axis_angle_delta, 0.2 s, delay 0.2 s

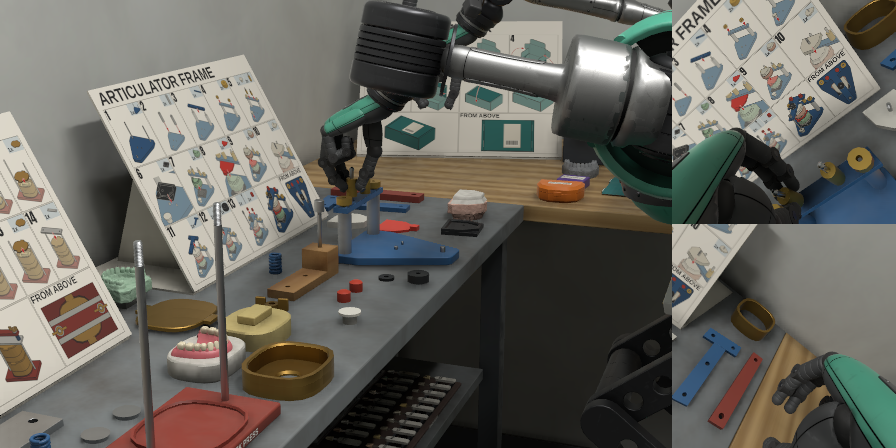R 521 -428 174, 1 -1 -100, 100 -1 1, 30, tips 15 24 124, 24 69 125, 6 70 125, -10 40 66, -22 39 59. L 533 -62 112, 1 2 -100, -100 3 -1, 7, tips 15 -34 124, 24 -57 125, 6 -56 125, -10 -42 56, -22 -42 51. Base. Camera -33 1378 479, 37 -89 -27, -93 -38 -1

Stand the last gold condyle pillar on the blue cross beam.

right gripper: 3.1; thumb: 0.0 0.0 0.0; index: 0.0 0.0 0.0; middle: 0.0 0.1 0.0; ring: 0.0 0.0 -0.1; little: 0.0 0.0 0.0
left position: 0.0 0.0 -0.6; gripper: 0.0; thumb: 0.1 -1.3 -0.4; index: -0.2 0.6 -0.2; middle: 0.0 0.7 -0.3; ring: 0.0 0.0 0.0; little: 0.1 0.1 0.1
